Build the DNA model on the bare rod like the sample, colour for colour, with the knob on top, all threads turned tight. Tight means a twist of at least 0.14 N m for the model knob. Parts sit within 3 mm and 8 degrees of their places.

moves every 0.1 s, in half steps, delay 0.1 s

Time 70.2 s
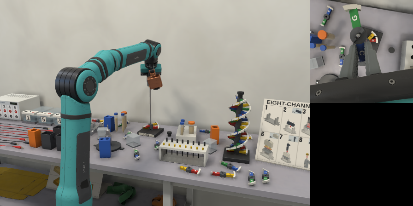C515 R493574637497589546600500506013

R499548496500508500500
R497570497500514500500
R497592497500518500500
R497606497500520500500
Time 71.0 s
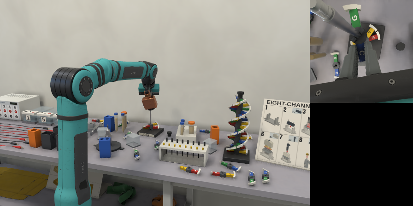C515 R492606636506589546599501486013

R497612497500522500500
R497604497500520500500
R497588497500516500500
R497570497498512499500
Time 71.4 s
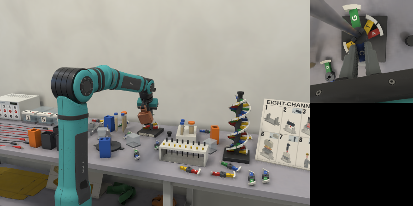C515 R491623637511588545597501475013

R499544498
R499524498
R499508498
hold
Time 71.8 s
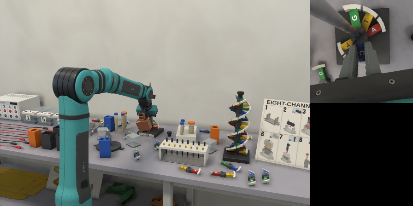C515 R491631637513589544596500471013

hold
R501498498500500500513
hold
R501498498
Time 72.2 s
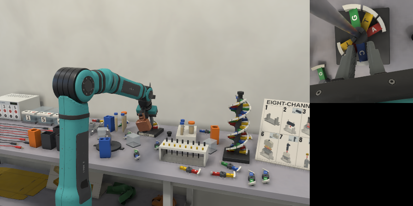C515 R491631637513589545596500471026

hold
R499496498
R499486498
R499472498
R501448498
R502430494
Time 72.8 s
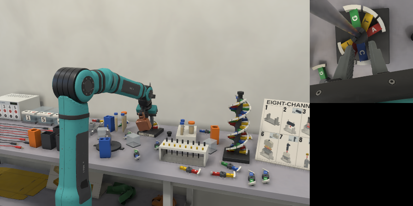C515 R491630637513589544596500471026

R500422484499498502500
R497430464499496504504
R493452436498492506500
R488476408498488506505
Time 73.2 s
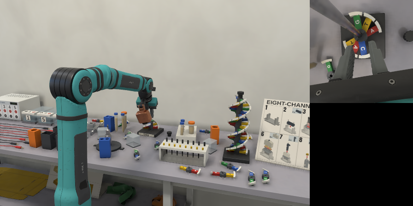C515 R491618634512589544596501472029

R481500379498484506500
R476512361499480504500
R473522349499478502500
R470526345498476499500
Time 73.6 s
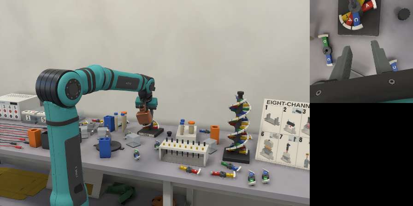C515 R488616616505590544598504481034

R470530345498476499500
R467534346499476498500
R469540348501478498500
R468546352501478496500
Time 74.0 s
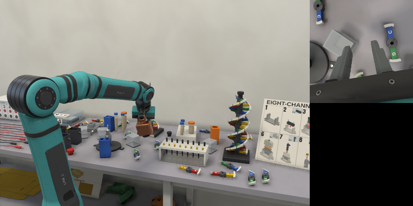C515 R483622589499589545600504495034

R470546365503480497500
R471544384503482497500
R478534413501488496500
R485522442501492498500
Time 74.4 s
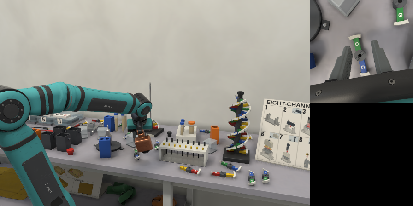C515 R477630565495588546600502508034

R492510469
R497504487
hold
hold
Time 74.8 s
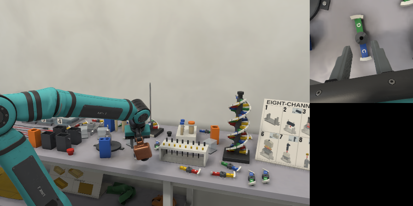C515 R475633557494588547599501512034

hold
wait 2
R500506500
R498514499
R498530499
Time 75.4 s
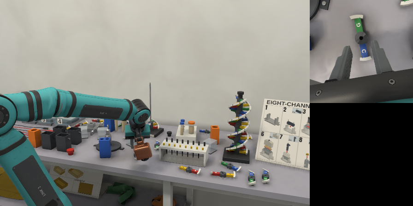C515 R476633557494588546599501512034

R498542499
R498550499
R499548498
R499536498
